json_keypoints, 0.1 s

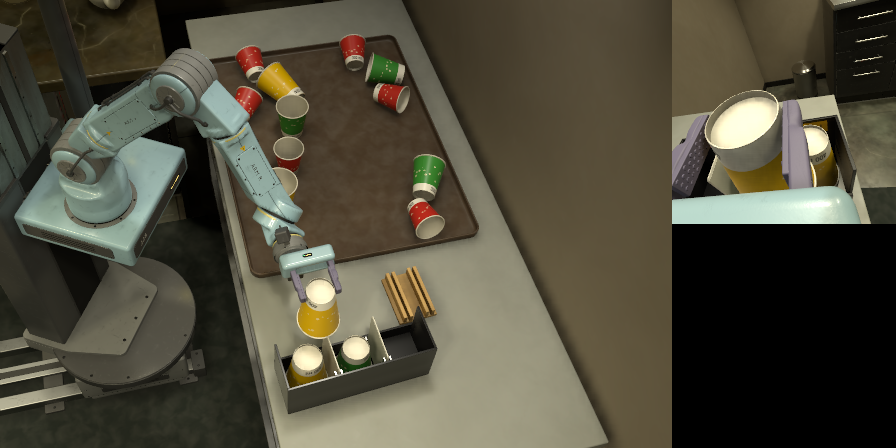R 630 -210 1077, 57 -82 -1, -82 -57 0, 58. Base. Camera 831 -904 2335, -12 56 -82, 96 29 5
{"arm": {"points": [562.2, -111.3, 1078.2, 662.4, -188.0, 1077.0, 598.2, -232.2, 1076.8]}, "base": [0.0, 0.0, 0.000]}

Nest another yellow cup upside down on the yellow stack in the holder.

{"arm": {"points": [563.1, -117.5, 1076.9, 663.5, -193.8, 1075.7, 599.7, -238.2, 1075.9]}}
